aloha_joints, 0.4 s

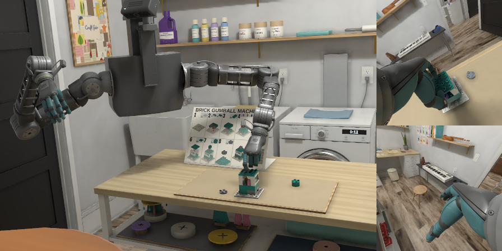R joints -12 60 52 135 83 -94 48, 380 -383 393, 11 41 -91, 97 -26 0, 96, tips 15 -12 123, 21 106 124, 4 106 125, -13 107 122. L joints 76 75 -99 110 91 -33 -13, 486 279 102, -4 -7 -100, -73 69 -2, 24, tips 17 -21 106, 17 -74 108, 7 -45 63, -10 -43 56. Torso joints 437. Base. Camera 1935 -416 645, -93 29 -21, 31 95 -7
[1.320, 1.305, -1.720, 1.922, 1.593, -0.583, -0.222, 0.25, 0.017, -0.021, 0.106, 0.017, -0.074, 0.108, 0.007, -0.045, 0.063, -0.010, -0.043, 0.056, -0.212, 1.053, 0.901, 2.362, 1.444, -1.634, 0.843, 1.00, 0.015, -0.012, 0.123, 0.021, 0.106, 0.124, 0.004, 0.106, 0.125, -0.013, 0.107, 0.122, 0.437, 0.000, 0.000, 0.000]

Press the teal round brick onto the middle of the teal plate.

[1.344, 1.325, -1.693, 1.949, 1.604, -0.628, -0.210, 0.25, 0.017, -0.020, 0.106, 0.017, -0.074, 0.108, 0.007, -0.044, 0.073, -0.010, -0.040, 0.065, -0.212, 1.053, 0.901, 2.362, 1.443, -1.634, 0.843, 1.00, 0.015, -0.012, 0.123, 0.021, 0.106, 0.124, 0.004, 0.106, 0.125, -0.013, 0.107, 0.122, 0.437, 0.000, 0.000, 0.000]
